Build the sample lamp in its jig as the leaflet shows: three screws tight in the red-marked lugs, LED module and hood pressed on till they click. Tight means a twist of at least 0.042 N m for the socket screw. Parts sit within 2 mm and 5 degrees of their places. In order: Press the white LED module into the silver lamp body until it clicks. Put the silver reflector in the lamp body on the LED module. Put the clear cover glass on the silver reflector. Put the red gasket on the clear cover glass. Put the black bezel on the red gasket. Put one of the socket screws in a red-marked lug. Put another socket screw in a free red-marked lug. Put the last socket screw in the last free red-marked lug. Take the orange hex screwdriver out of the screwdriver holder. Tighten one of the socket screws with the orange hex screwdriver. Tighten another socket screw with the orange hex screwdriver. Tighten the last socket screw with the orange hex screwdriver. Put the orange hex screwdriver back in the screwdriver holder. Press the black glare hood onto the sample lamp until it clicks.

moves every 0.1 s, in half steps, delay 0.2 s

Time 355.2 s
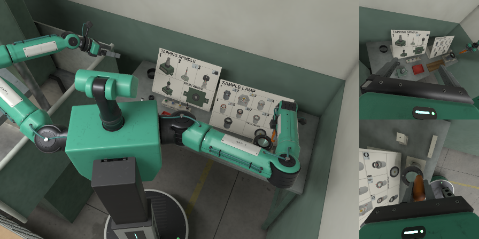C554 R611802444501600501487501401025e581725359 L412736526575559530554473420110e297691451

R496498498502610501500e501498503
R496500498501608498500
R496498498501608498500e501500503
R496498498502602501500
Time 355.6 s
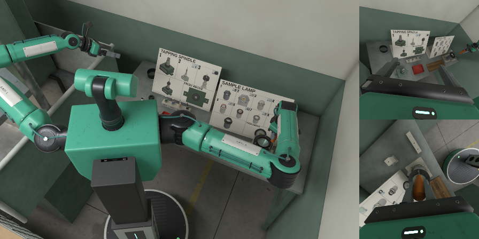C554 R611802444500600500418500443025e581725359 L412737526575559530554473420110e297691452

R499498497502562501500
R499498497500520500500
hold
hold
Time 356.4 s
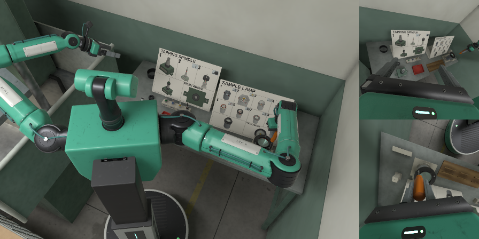C554 R611802444500600500400500493025e581724359 L412736526575559530554473420110e297691452

R499496497500396500500e501502503
R499498497500392500500e501502503
R499498497500392500500e501502503
R500498500500392500500e502506501
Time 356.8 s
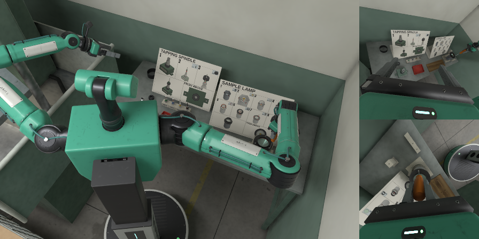C554 R611801444500600500426500432025e581725359 L412736526575559530554473420110e297691451

R500496500500392500500
R499496497499392502500e501500503
R497498497499392502500e501506503
R498496499499392502500e501504503
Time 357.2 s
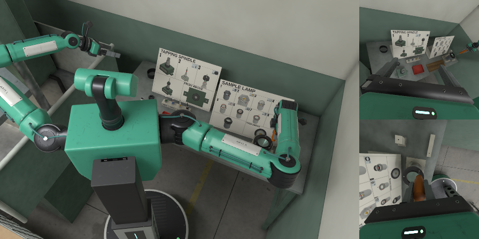C554 R611801444500600500499500400025e581725359 L412736526575559530554473420110e297690452

R498496499499392502500e503504503
R498498499500392500500
R498498499500390500500e501498503
R496500498499392502500e501506503
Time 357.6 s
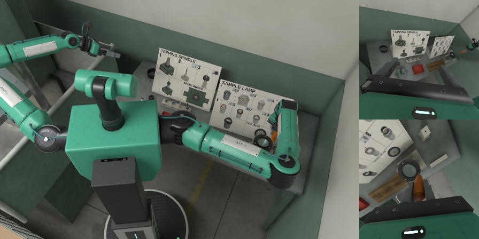C554 R611801445500600500573500432025e581726359 L412736526575559530554473420110e297691452

R496496498499392502500
R496496498499392502500e501502503
R496498498500390500500
R498498499500392500500e502504501
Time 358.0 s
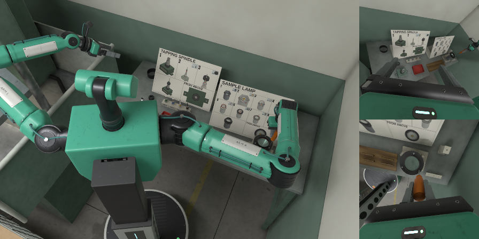C554 R611801445500600500600500507025e581726359 L412736526575559530554473420110e297691451

R497496497499392502500e501504498
R497498497499392502500
R497498497499390502500e501502503
R496496498499392502500
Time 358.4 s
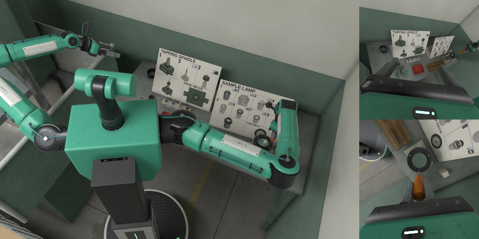C554 R611801445500600500563500578025e581727359 L412736526575559530554473420110e297690452

R497496497500392500500e499504497
R497498497500392500500
R497498497499390502500e501504503
R497496497499398502500
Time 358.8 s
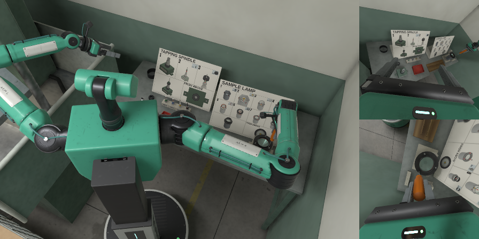C554 R611801445500600500486500599025e581727359 L412736526575559530554473420110e297691452

R499496497500436500500
hold
hold
R497498497500500500500
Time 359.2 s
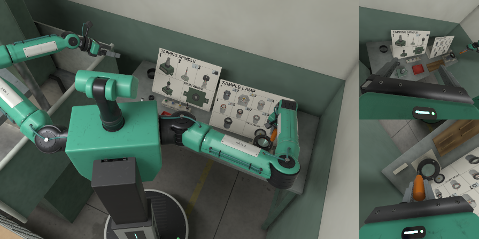C554 R611801445500600500433500574025e581726359 L412736526575559530554473420110e297692451

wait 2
R499502497500508500500e502508501
R499508497501524498500e502508501
R498506499501558498500e503502503
R498500499501590498500
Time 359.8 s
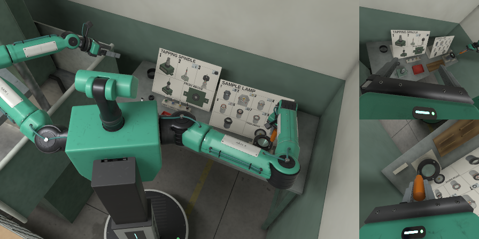C554 R610802445500600500434500575025e581727359 L412736526575559530554473420110e297691451

R498500499503606499500e500500500
R498500499503608499500
R500500500502608501500e502504505
R501500498502610501500
